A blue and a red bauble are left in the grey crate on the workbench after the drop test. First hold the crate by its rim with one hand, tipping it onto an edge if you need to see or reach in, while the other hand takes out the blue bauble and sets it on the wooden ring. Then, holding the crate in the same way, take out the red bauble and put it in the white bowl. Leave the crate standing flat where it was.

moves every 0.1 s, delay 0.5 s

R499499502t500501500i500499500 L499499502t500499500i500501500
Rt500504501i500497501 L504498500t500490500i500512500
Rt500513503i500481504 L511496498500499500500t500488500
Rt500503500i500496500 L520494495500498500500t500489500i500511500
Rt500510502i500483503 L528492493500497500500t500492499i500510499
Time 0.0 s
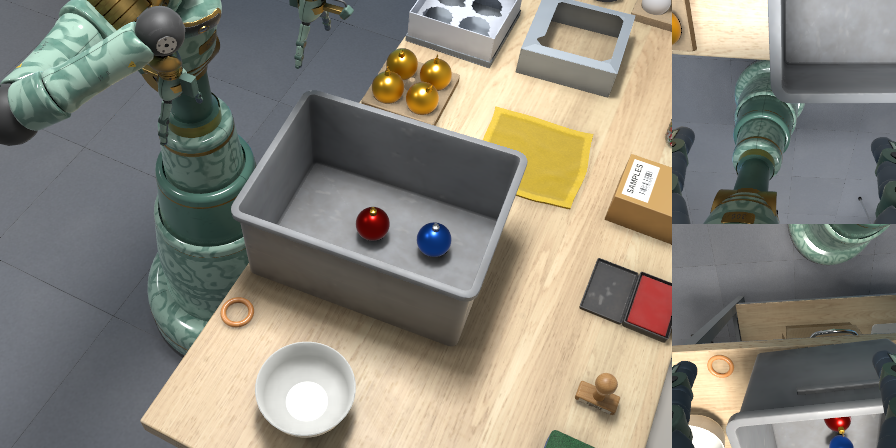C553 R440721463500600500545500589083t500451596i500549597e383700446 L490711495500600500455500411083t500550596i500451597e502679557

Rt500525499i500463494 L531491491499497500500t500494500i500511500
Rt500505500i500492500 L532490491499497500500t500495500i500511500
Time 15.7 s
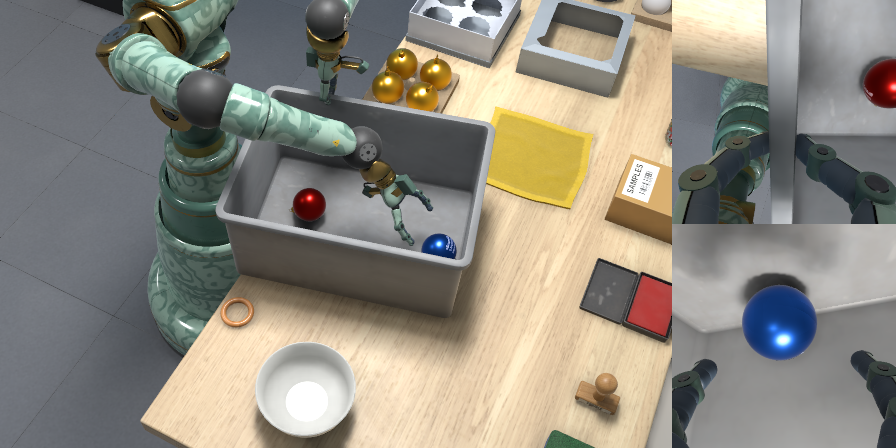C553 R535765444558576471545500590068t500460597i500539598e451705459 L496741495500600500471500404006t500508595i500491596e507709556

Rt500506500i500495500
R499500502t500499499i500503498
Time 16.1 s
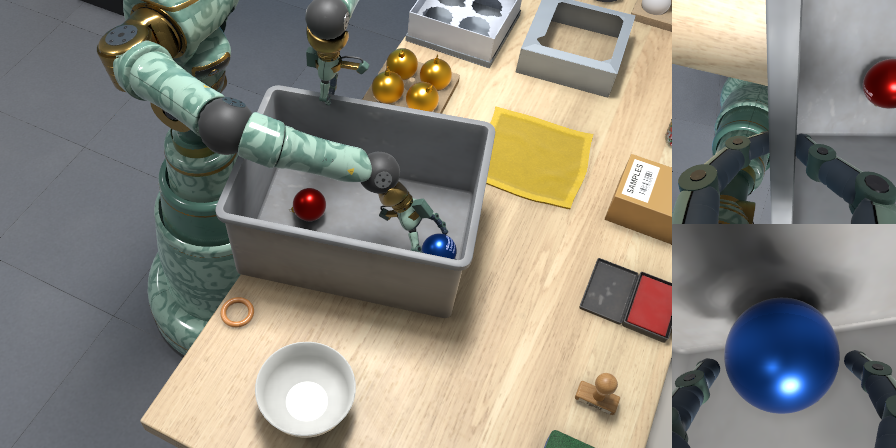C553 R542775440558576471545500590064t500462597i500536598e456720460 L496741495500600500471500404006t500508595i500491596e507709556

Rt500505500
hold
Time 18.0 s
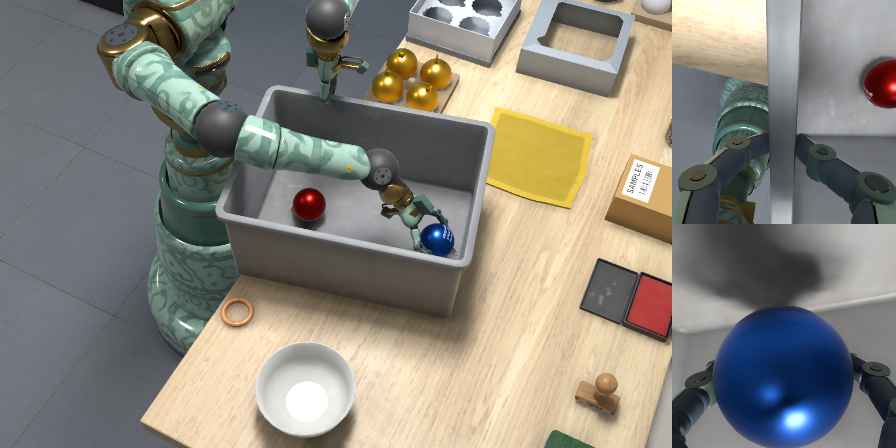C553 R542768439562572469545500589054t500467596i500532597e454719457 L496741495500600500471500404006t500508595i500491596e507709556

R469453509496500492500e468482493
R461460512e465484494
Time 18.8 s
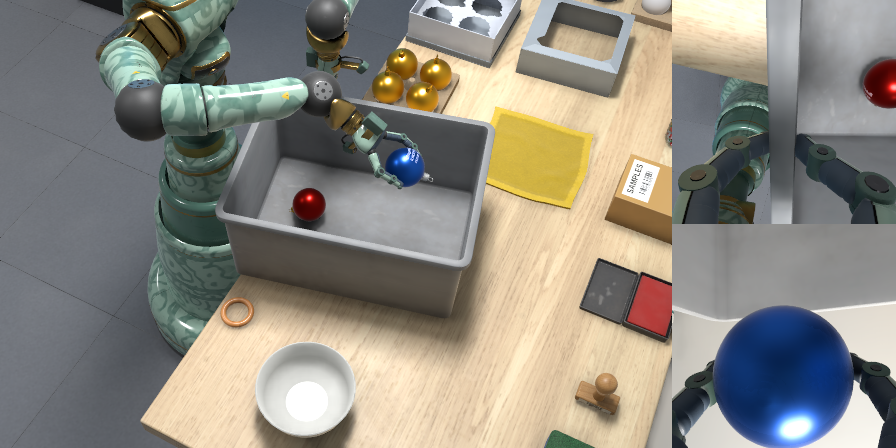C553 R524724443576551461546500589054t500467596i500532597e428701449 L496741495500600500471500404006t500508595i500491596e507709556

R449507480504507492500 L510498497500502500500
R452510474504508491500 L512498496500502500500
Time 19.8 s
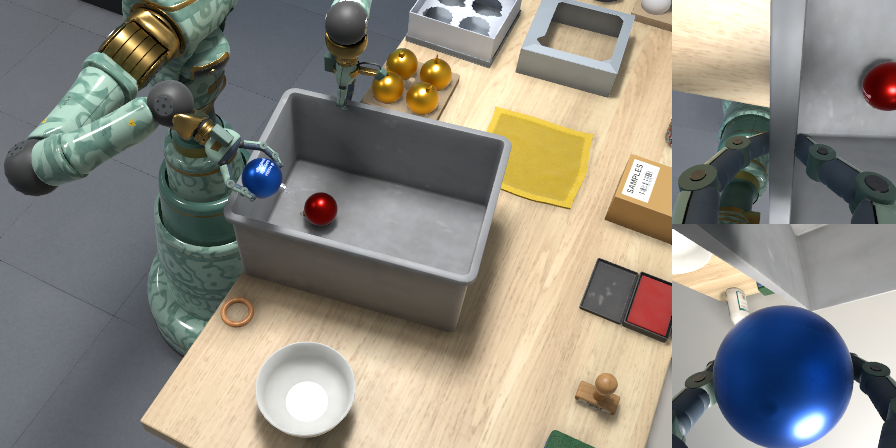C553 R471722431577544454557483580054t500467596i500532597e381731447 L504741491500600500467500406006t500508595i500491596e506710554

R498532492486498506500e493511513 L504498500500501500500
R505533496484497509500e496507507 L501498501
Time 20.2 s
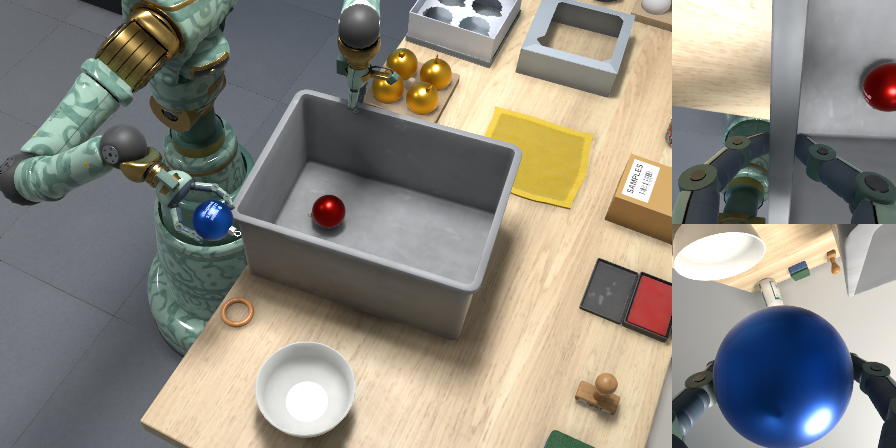C553 R454731418577535447563472573054t500467596i500532597e370750457 L509741489500600500464500407006t500508595i500491596e505711551

R514534502485496508500
R511527502488497506500
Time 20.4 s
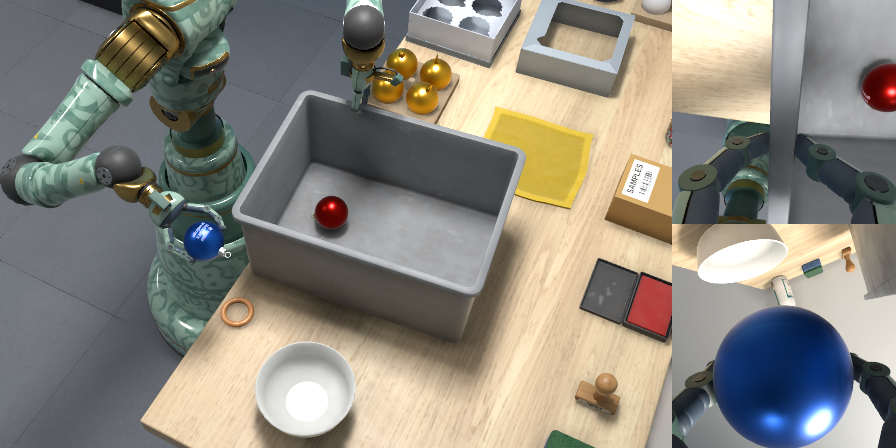C553 R451738415576532444564476573054t500467596i500532597e368755461 L510741489500600500463500407006t500508595i500491596e504711551

R507518502492498504500e503499497
R503508502496499502500e501495496
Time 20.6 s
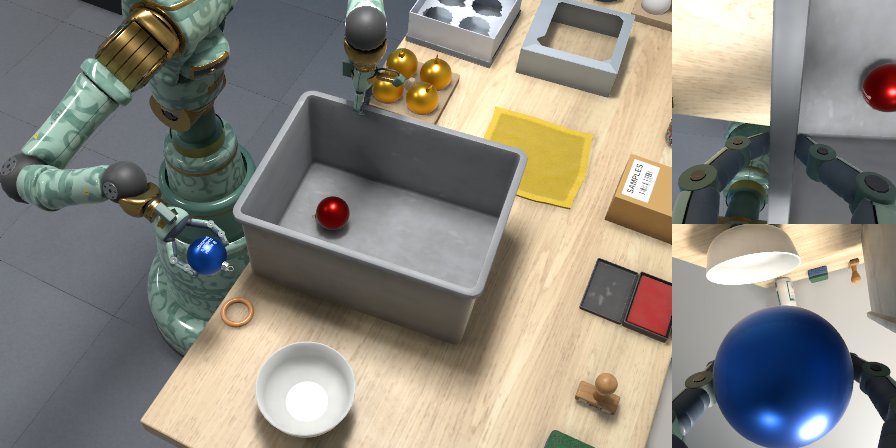C553 R452745413575531442563489576054t500467596i500532597e367757463 L511741488500600500463500407006t500508595i500491596e504711550

hold
hold
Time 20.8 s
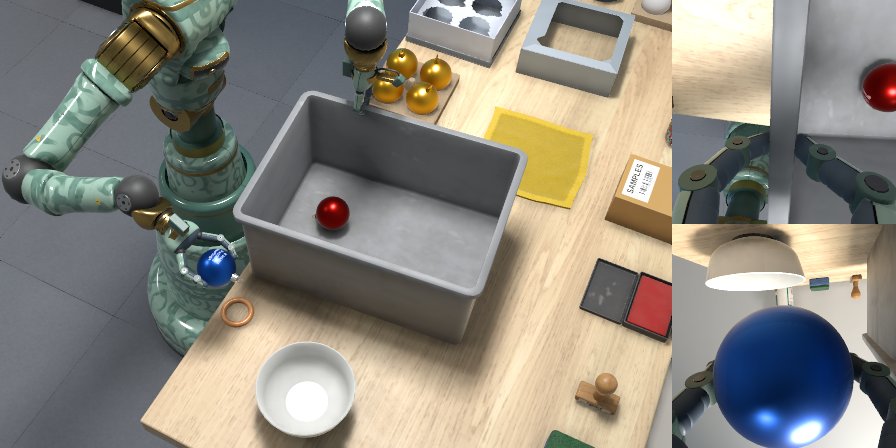C553 R455753413575529440562502579054t500467596i500532597e367759464 L511741488500600500463500407006t500508595i500491596e504711550

R499499501
hold
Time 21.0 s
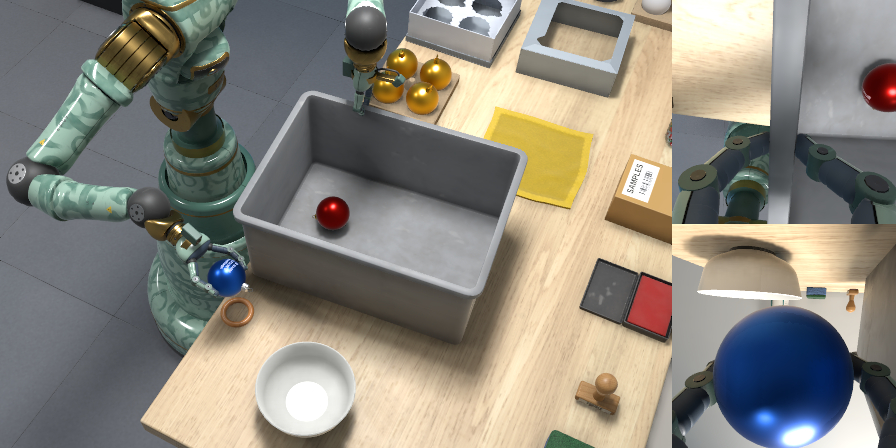C553 R458760413575527440559513580054t500467596i500532597e368760464 L511741488500600500463500407006t500508595i500491596e504711550

hold
hold
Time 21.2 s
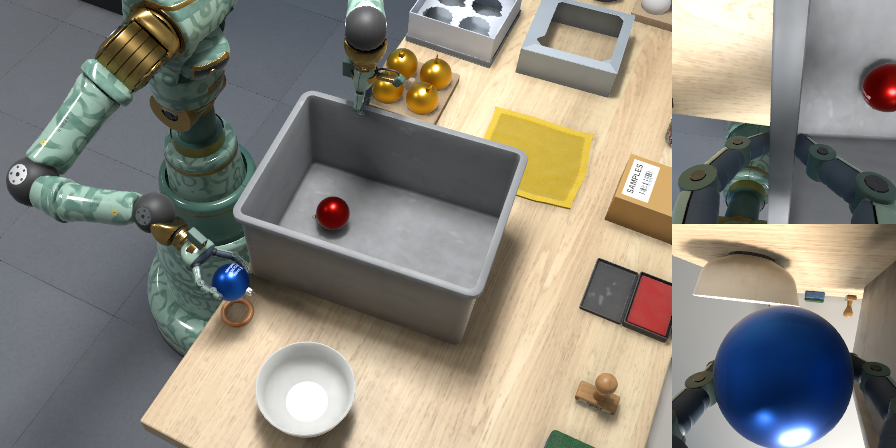C553 R459762413575526439558517580054t500467596i500532597e368759464 L511741488500600500463500407006t500508595i500491596e504711550

L499497502
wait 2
R500509501
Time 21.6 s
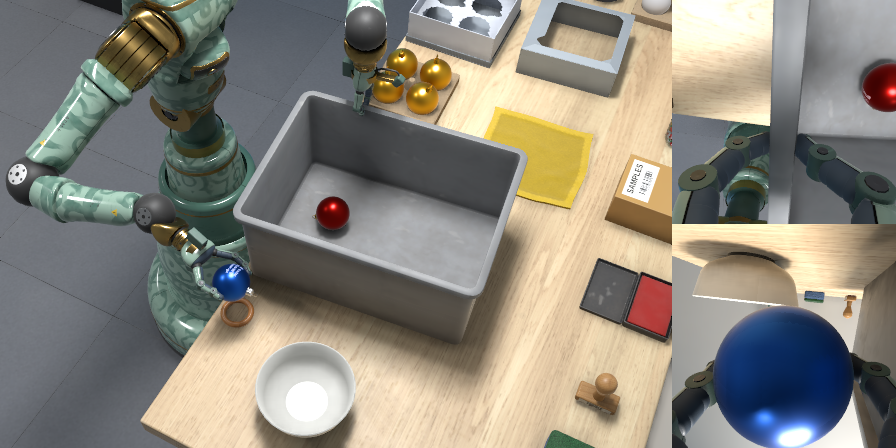C553 R459762413575526440558516580054t500467596i500532597e368759464 L511741488500600500463500407006t500509595i500491596e504711550

R499520500
R498523499499501500500e498486493
R498523499e497459479
R500521501500499501500e502454475
R501517503t500512499e508467480
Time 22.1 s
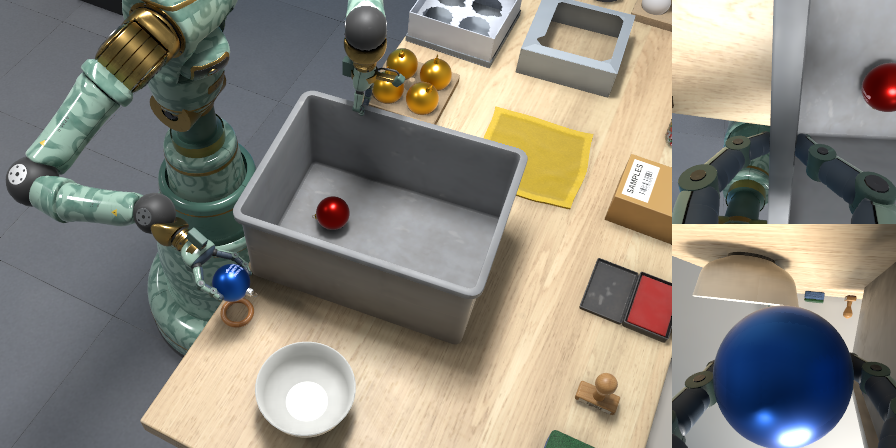C553 R459763413575526439558517580054t500467596i500532597e368759464 L511741488500600500463500407006t500509595i500491596e504711550

R500510502t500506500i500491500e508480487
R500503502500500499500t500499500i500501500e505490493
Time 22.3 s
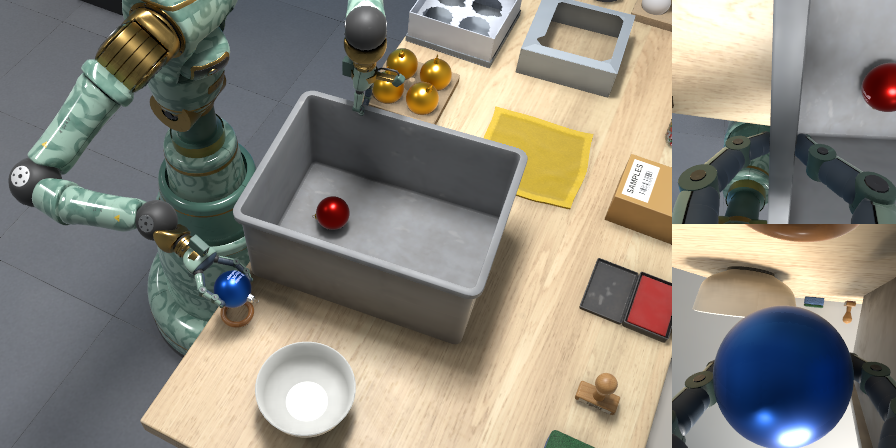C553 R458768413575526439559516579054t500467596i500532597e368761465 L511741489500600500463500407006t500509595i500491596e504711550

Rt500498500i500502500
R499498501t500496500i500504500
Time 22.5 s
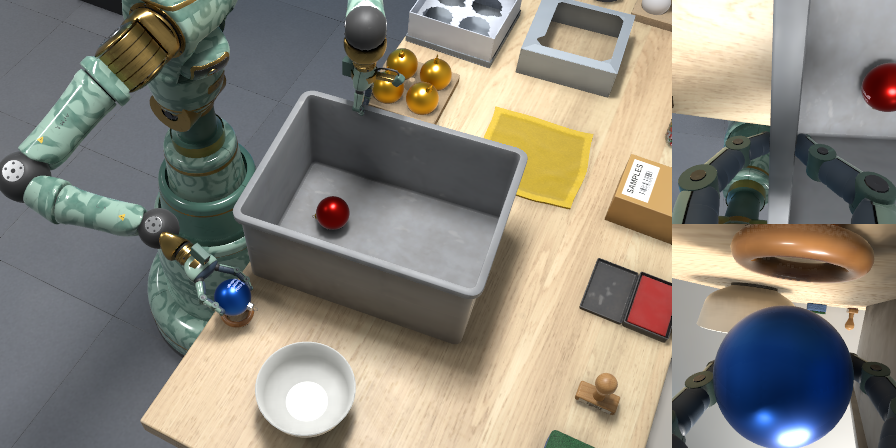C553 R458773412575526439559518579054t500467596i500532597e367753461 L511741488500600500463500407006t500508595i500491596e504711550

Rt500492500i500508500
Rt500493500i500507500
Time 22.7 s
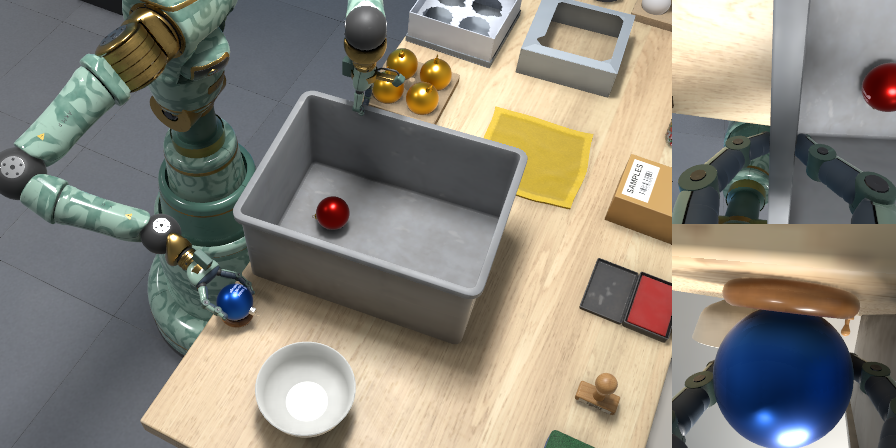C553 R459777413575526439558518580054t500467596i500532597e368746457 L511741488500600500463500407006t500509595i500491596e504711550

Rt500496500
Ri500501500
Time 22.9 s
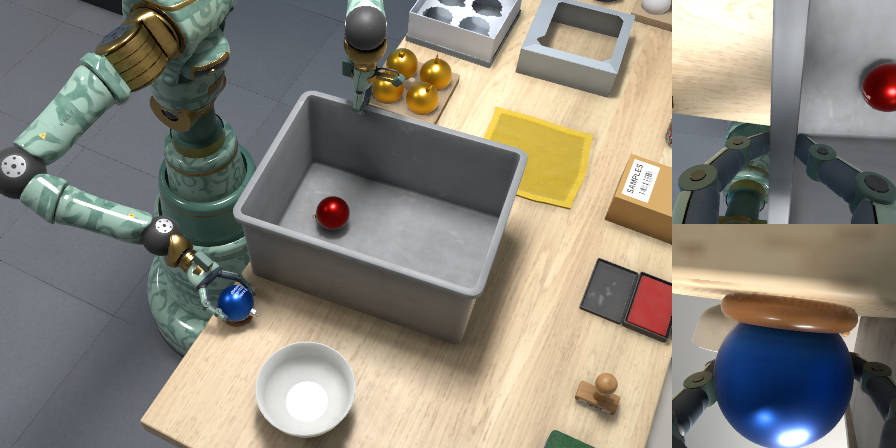C553 R459777413575526440558517580056t500466596i500533597e369743456 L511741489500600500463500407006t500508595i500491596e504711550

hold
hold
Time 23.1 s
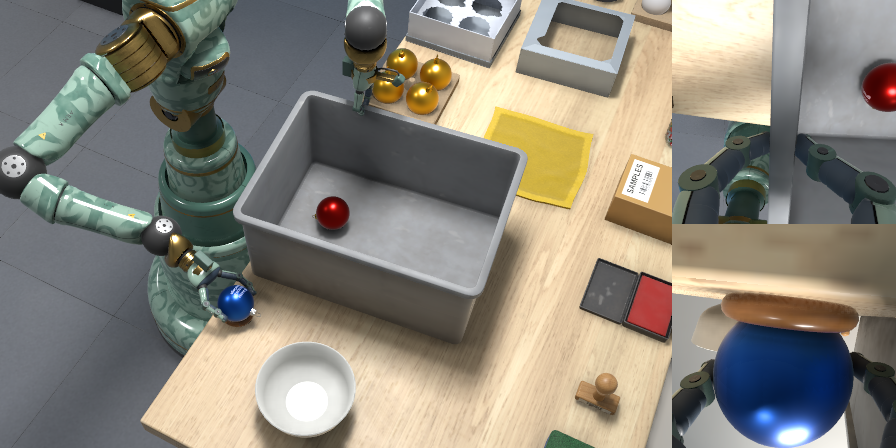C553 R459777413575526439558517580060t500464596i500535597e369743456 L511741489500600500463500407006t500509595i500491596e504711550

hold
R499488501501501500500t500497500i500504500
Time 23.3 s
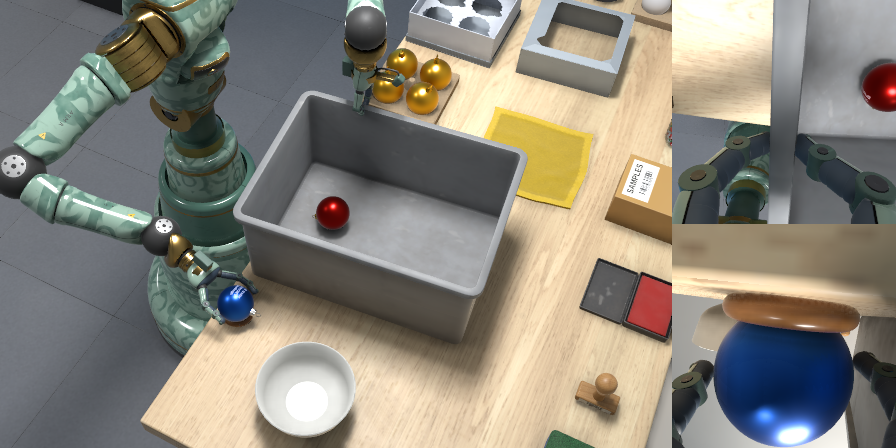C553 R459777413575526439558517580071t500459596i500540597e369743456 L511741489500600500463500407006t500509595i500491596e504711550

R499475500502502501500
R499462497504504503500i500503500
R500452494507506504500
R502446491510509504500
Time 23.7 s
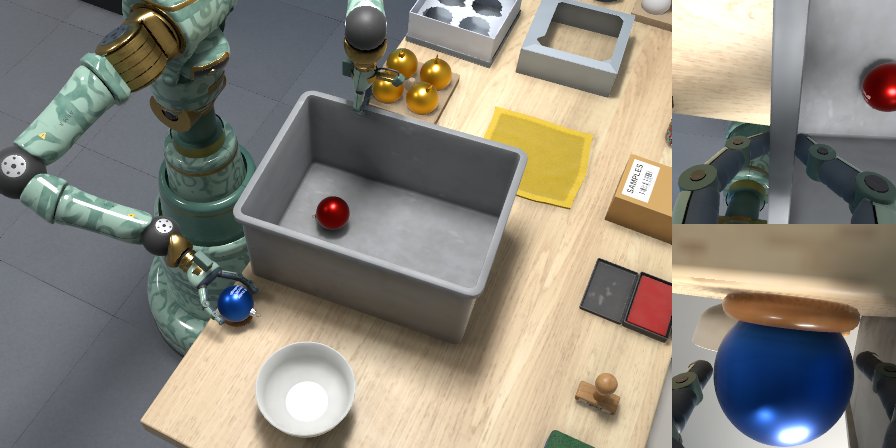C553 R459777413575526439558517580071t500458596i500541597e369743456 L511741489500600500463500407006t500509595i500491596e504711550

R503445488511511504500
R504445488512511505500
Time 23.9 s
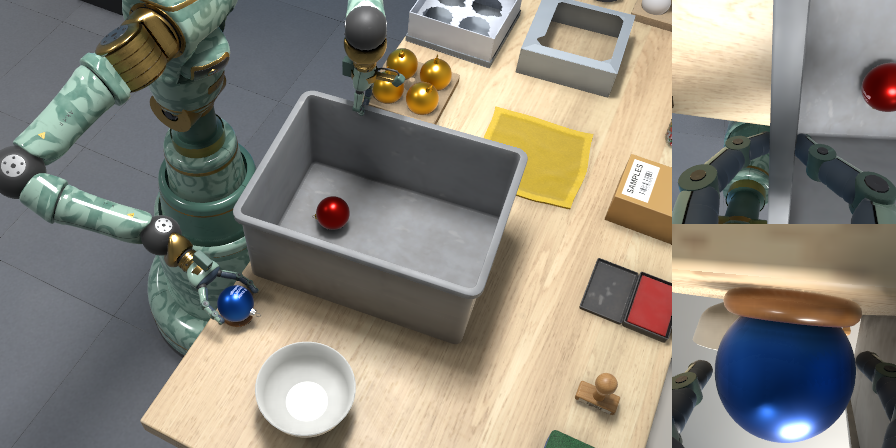C553 R459775412575526439559517579073t500458596i500541597e369742456 L511741488500600500463500407006t500508595i500491596e504711550

R506447490513512505500
R510453498513512504500
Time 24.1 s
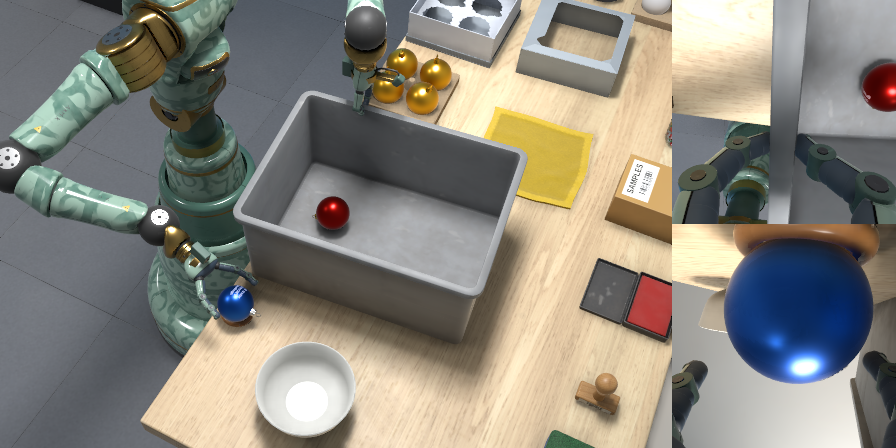C553 R458768411573529438561516578078t500456596i500544597e368738455 L511741488500600500463500407006t500509595i500491596e504711550

R515460506514511504500
R520469515515510504500
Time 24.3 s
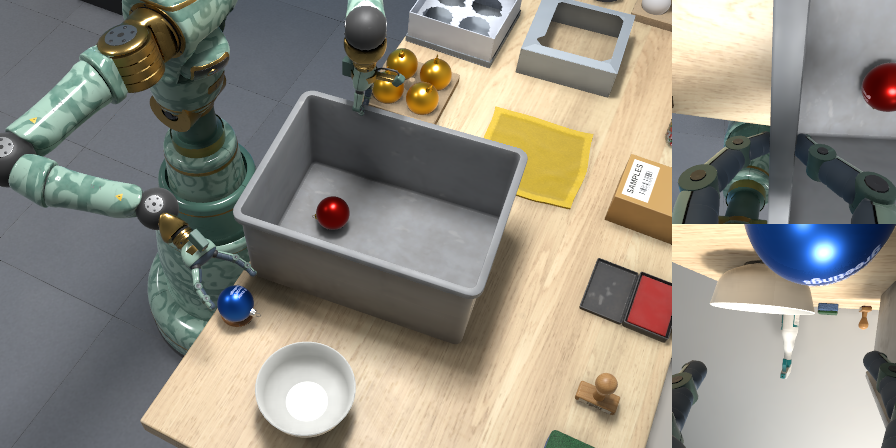C553 R459757409567536436565513575078t500455596i500544597e369733454 L511741489500600500463500407006t500509595i500491596e504711550

R524478523516509503500
R527486531516509503500e543484490
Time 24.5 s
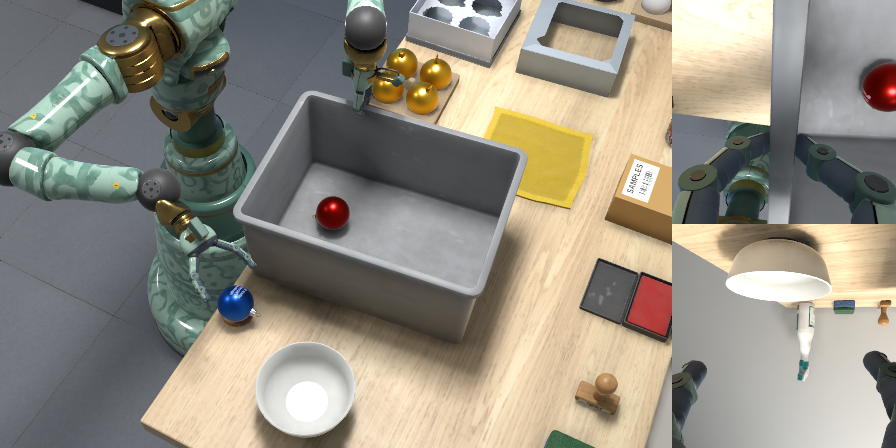C553 R459746406560544434571509570078t500455596i500544597e372731452 L511741489500600500463500407006t500508595i500491596e504711550

R530491536516509503500e544483493
R531496537516509502500e542481497
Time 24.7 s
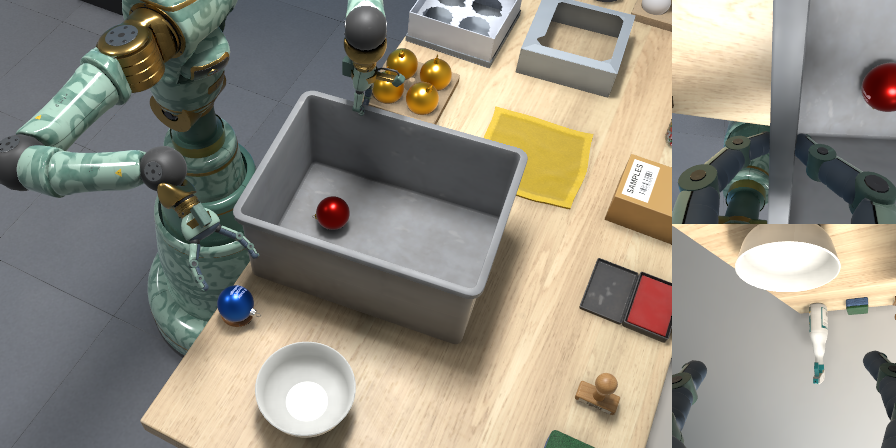C553 R462736405553552433576505564078t500455596i500544597e379729448 L511741488500600500463500407006t500508595i500491596e504711550

R530500537516509502500
R526505536516509503500
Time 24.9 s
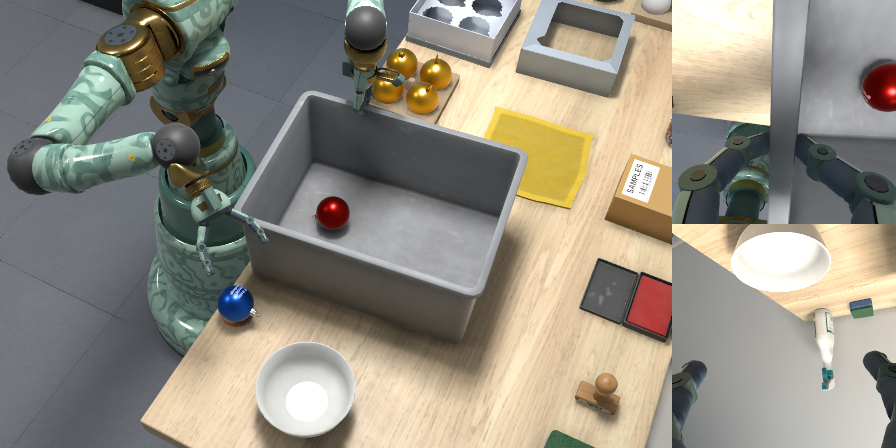C553 R466730408547561436581500559078t500455596i500544597e387726444 L511741488500600500463500407006t500508595i500491596e504711550

R524512535516508504500
R520518532515509505500
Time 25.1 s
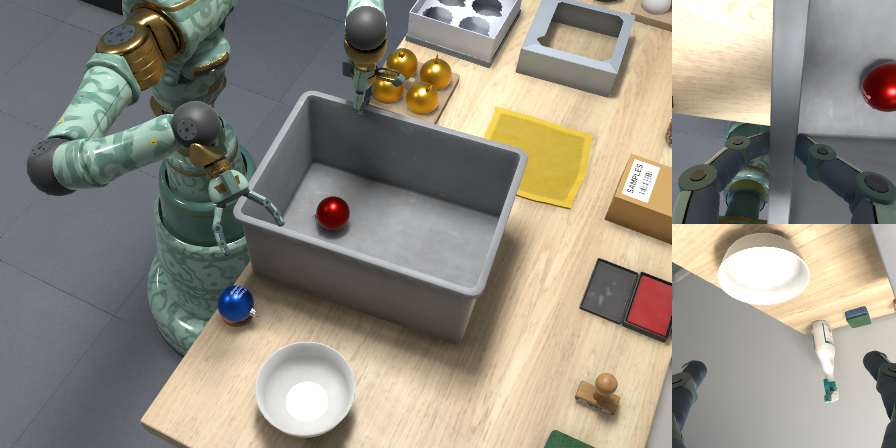C553 R472727414541570442584495554078t500455596i500544597e396723442 L511741488500600500463500407006t500509595i500491596e504711550

R517522530514510506500
R514527529514510506500
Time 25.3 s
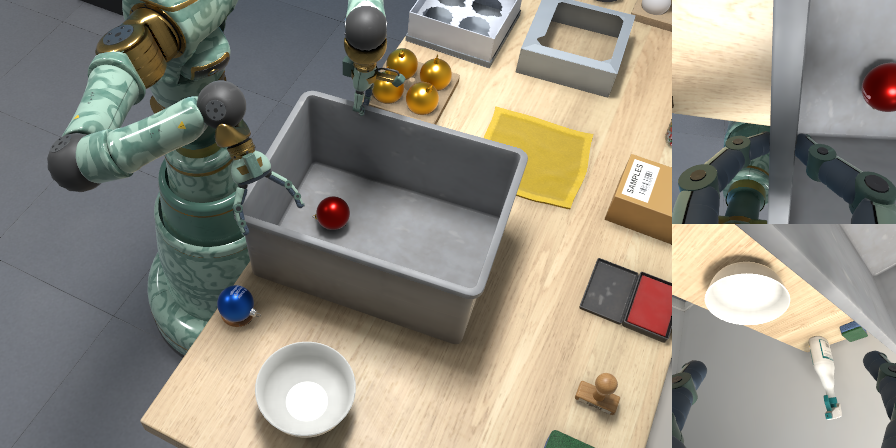C553 R478726422536577448588490547078t500455596i500544597e405719441 L511741489500600500463500407006t500509595i500491596e504711550

R512532528514509506500
R510535527514509507500
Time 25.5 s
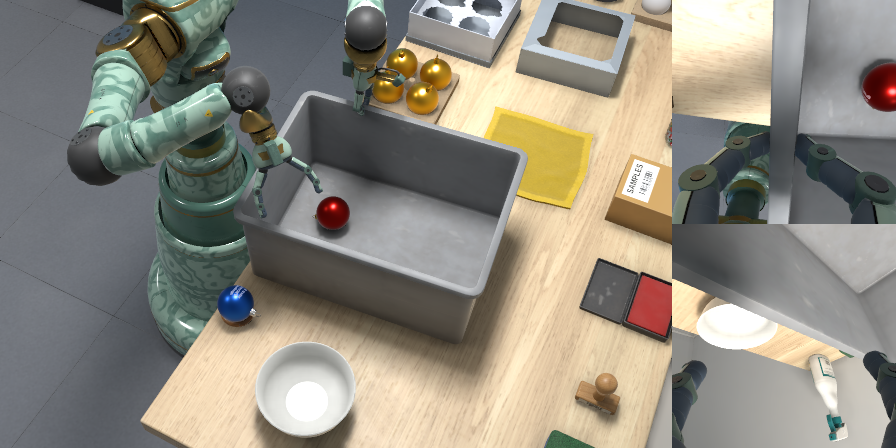C553 R484727429531584455591487540078t500455596i500544597e413716442 L511741489500600500463500407006t500509595i500491596e504711550

R509537526514510507500
R508536525514510507500e518512505
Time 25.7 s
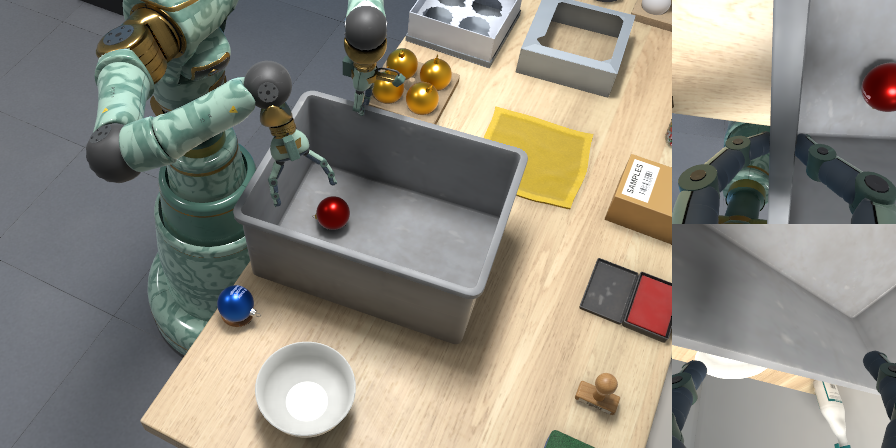C553 R489731436525589463594487532078t500455596i500544597e420716442 L511741489500600500463500407006t500509595i500491596e504711550

R507533524513508506500
R506526519510506504500
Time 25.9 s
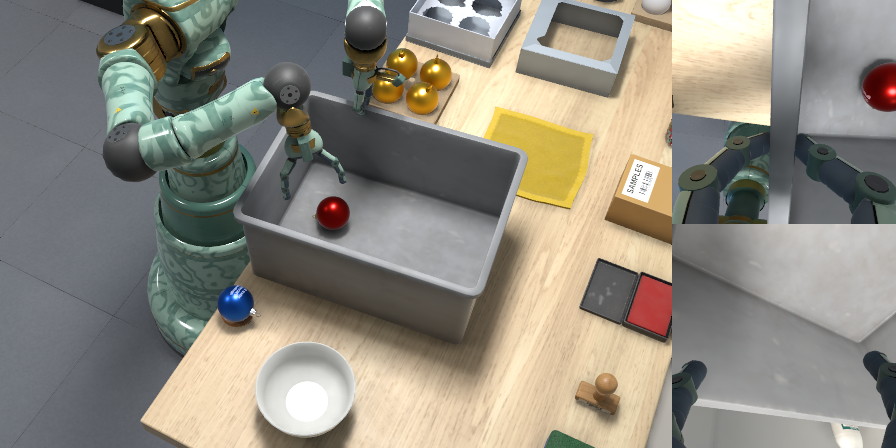C553 R492737442518594471596488524078t500455596i500544597e425717443 L511741489500600500463500407006t500509595i500491596e504711550

R504518513506505503500 Lt500472479i500537456
R501508507503503502500
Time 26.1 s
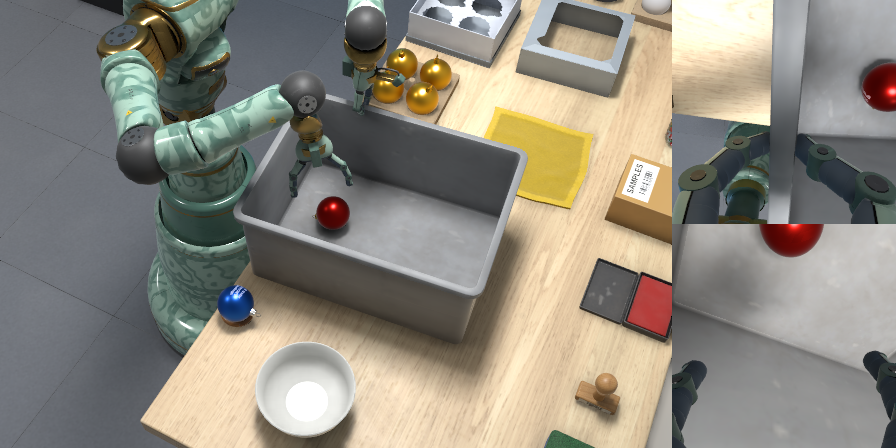C553 R494745448512597480598491516078t500455596i500544597e429719444 L511741488500600500463500407006t500509595i500491596e504711550

R500502504
hold
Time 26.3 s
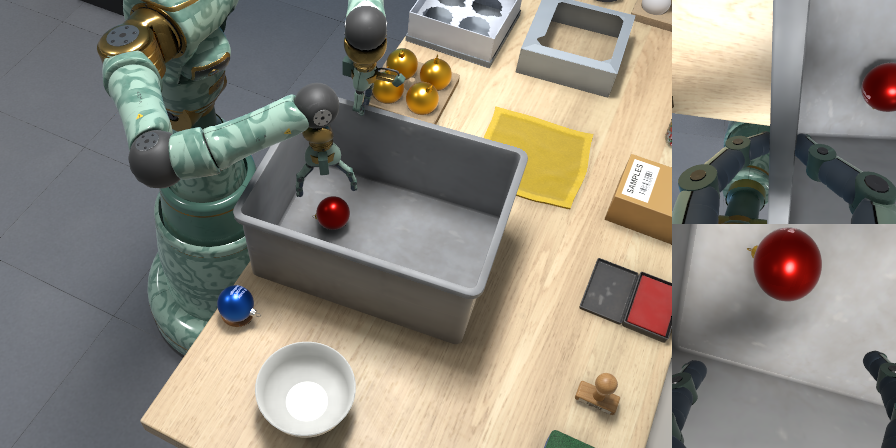C553 R496753453505599490600495508078t500455596i500544597e433722445 L511741488500600500463500407006t500509595i500491596e504711550

hold
hold
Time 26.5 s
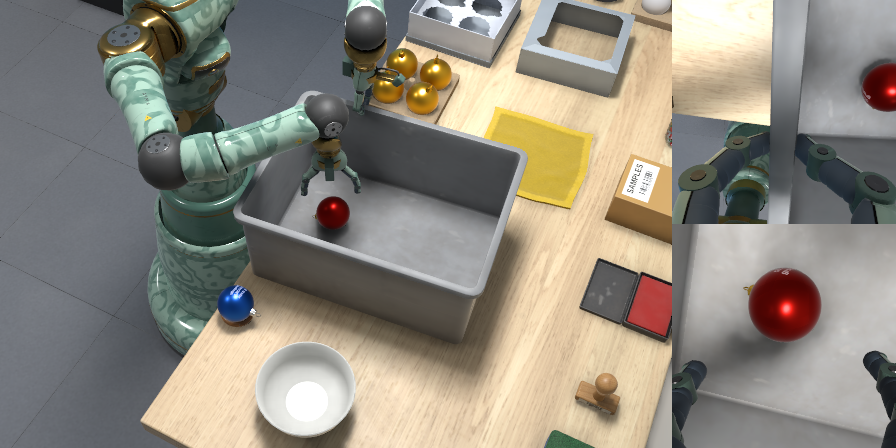C553 R497759457502600497600498503078t500455596i500544597e435725445 L511741488500600500463500407006t500509595i500491596e504711550

Re501490501
Re500479502 Le499500498
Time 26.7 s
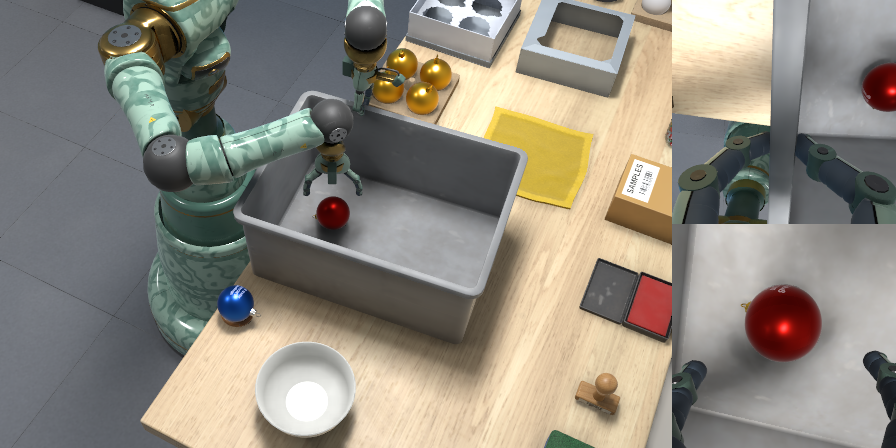C553 R498761459500600500600500500078t500455596i500544597e436726446 L511741489500600500463500407006t500509595i500491596e504711550

Re499476503
Re501475505
Re502476506
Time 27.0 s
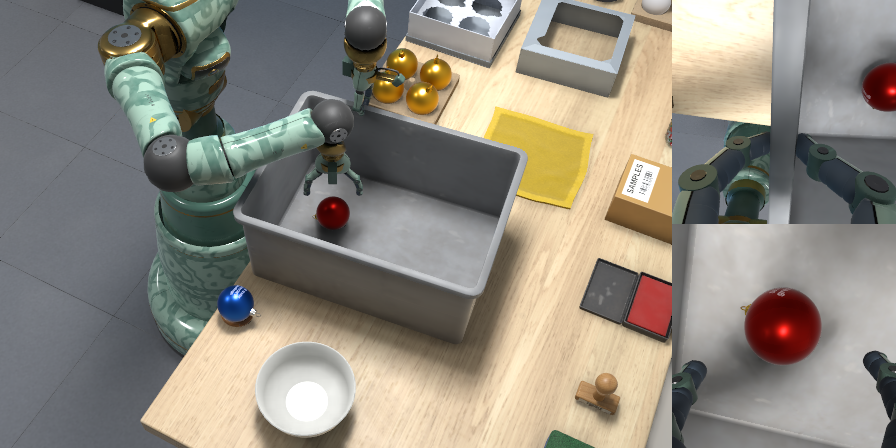C553 R498761459500600500600500500078t500455596i500544597e436726446 L511741488500600500463500407006t500509596i500492596e504711550

Re503475508
Re504475510
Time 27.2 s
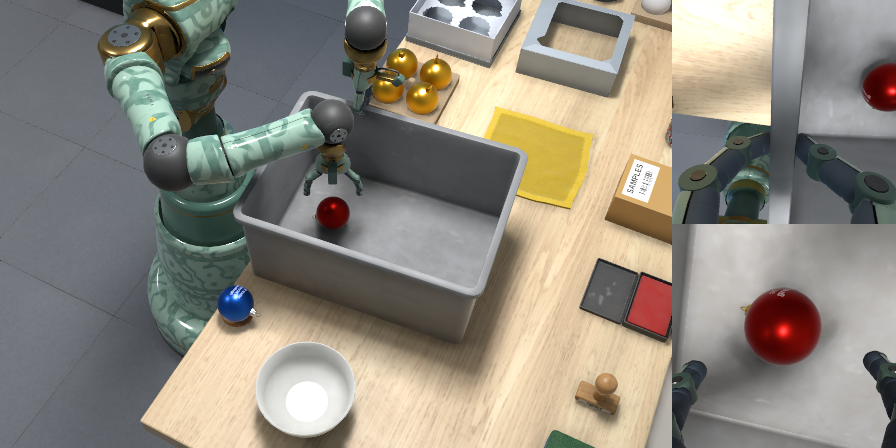C553 R498761459500600500600500500078t500455596i500544597e436724446 L511741488500600500463500407006t500509596i500492596e504710550

Re505474512
Re506476513
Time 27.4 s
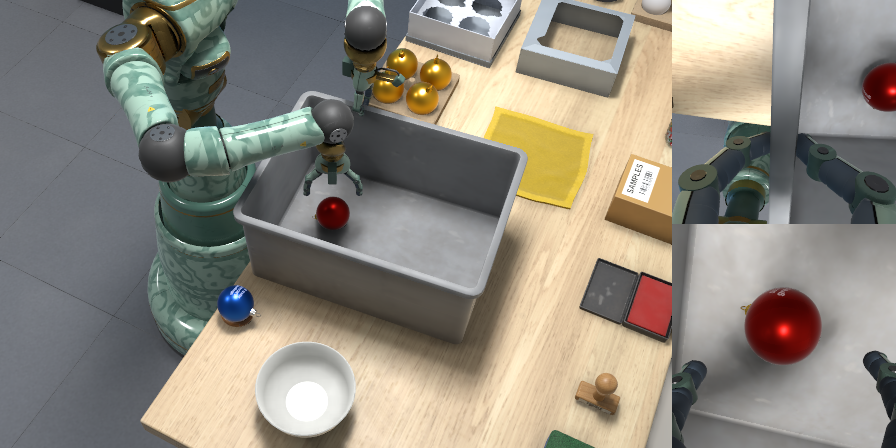C553 R498761459500600500600500500078t500455596i500544597e436719446 L511741489500600500463500407006t500509596i500492596e504711550

Re507478514
Re507484512
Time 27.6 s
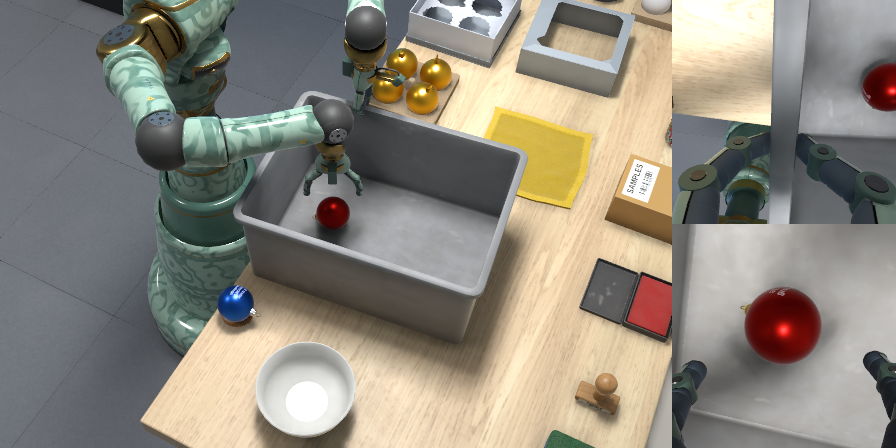C553 R498761459500600500600500500078t500455596i500544597e436714447 L511741488500600500463500407006t500509596i500492596e504711550

hold
hold
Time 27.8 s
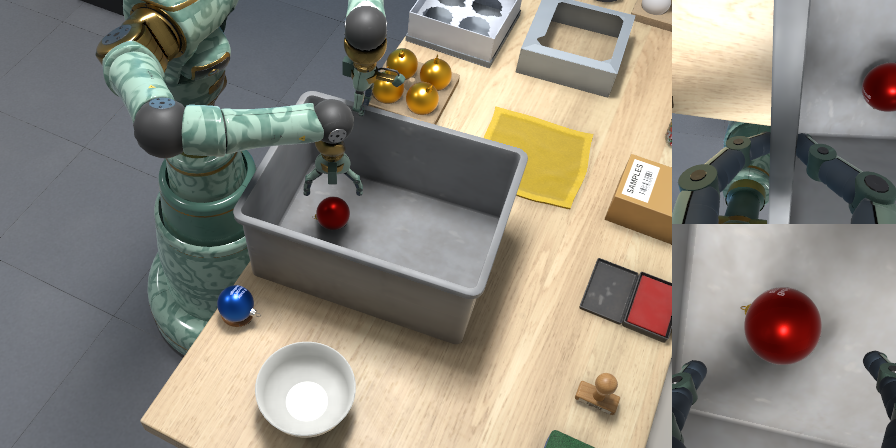C553 R498761459500600500600500500078t500455596i500544597e436708449 L511741489500600500463500407006t500509596i500492596e504711550

hold
R498509501t500503501i500498501
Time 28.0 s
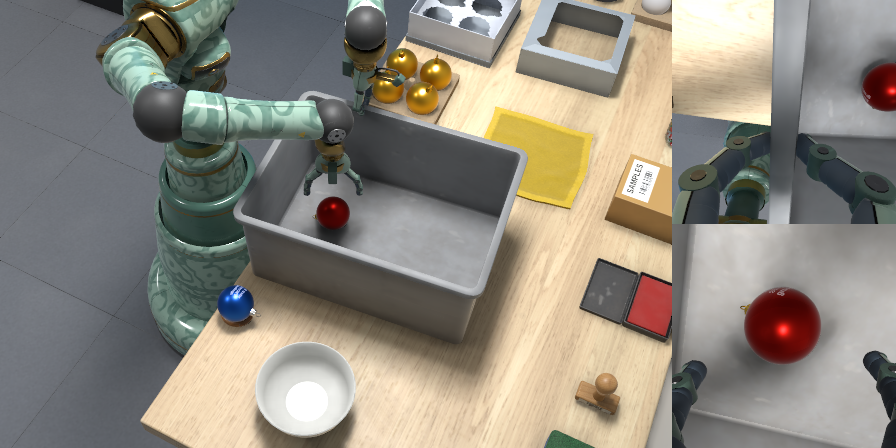C553 R498761459500600500600500500078t500455596i500544597e437702452 L511741488500600500463500407006t500509596i500492596e504711550

R498519501t500508501i500490502e504517493
R498526502t500502500i500498500e505525490
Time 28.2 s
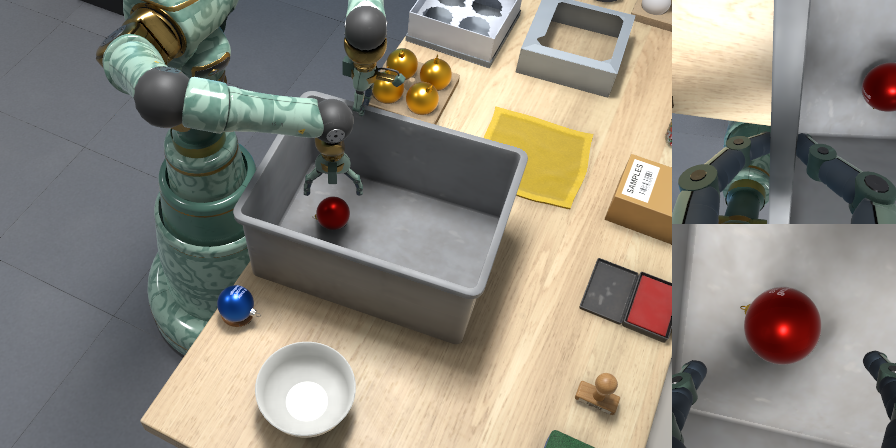C553 R498761459500600500600500500078t500455596i500544597e437698454 L511741489500600500463500407006t500509596i500492596e504711550

R499528502t500505500i500492501e505527490
R499525501t500501499i500500498e505525492
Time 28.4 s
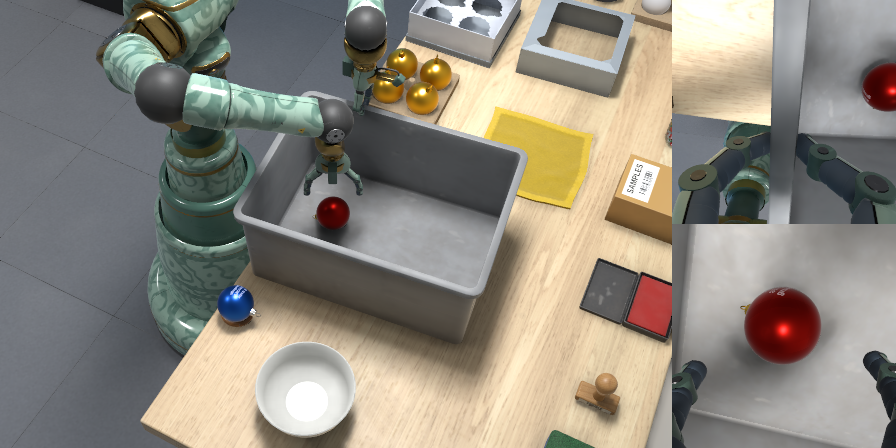C553 R498761459500600500600500500078t500455596i500544597e438698455 L511741489500600500463500407006t500509596i500492596e504711550

R499520501t500499500i500502499e504520495
R499511501t500503500i500494500e503514497
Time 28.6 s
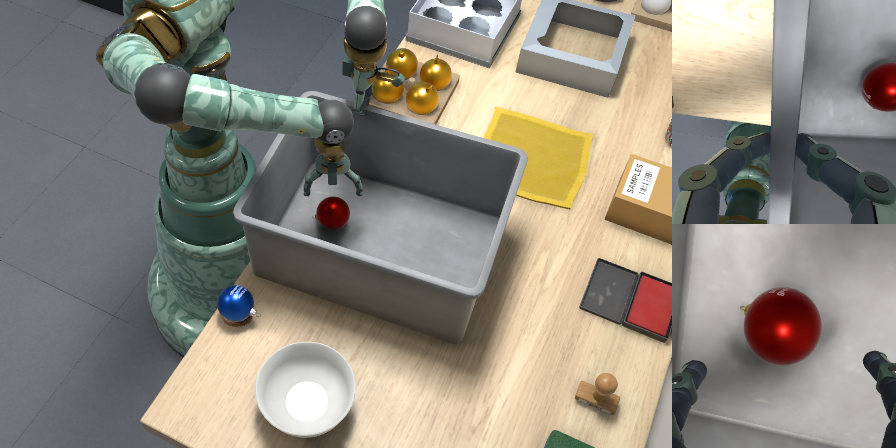C553 R498763459500600500600500500078t500456597i500544597e438699454 L511741489500600500463500407006t500509596i500492596e504711550

Rt500499500i500501500e501506499
Rt500504500i500493500
